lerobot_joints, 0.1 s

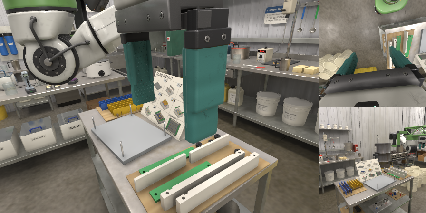R joints 21 111 75 107 -115 -97 -132, 396 -376 450, 0 0 -100, 0 100 0, 94. Torso joints 525. Base. Camera 301 -525 526, 46 79 -39, 84 -53 -7
{"j1.pos": 21.0, "j2.pos": 110.8, "j3.pos": 75.0, "j4.pos": 107.1, "j5.pos": -114.5, "j6.pos": -97.3, "j7.pos": -132.4, "grip.pos": 100, "t1.pos": 525.1, "forward.pos": 0.0, "left.pos": 0.0, "turn_left.pos": 0.0}

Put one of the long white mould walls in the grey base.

{"j1.pos": 20.6, "j2.pos": 110.4, "j3.pos": 75.2, "j4.pos": 107.6, "j5.pos": -114.1, "j6.pos": -97.1, "j7.pos": -132.4, "grip.pos": 100, "t1.pos": 525.0, "forward.pos": 0.0, "left.pos": 0.0, "turn_left.pos": 0.0}
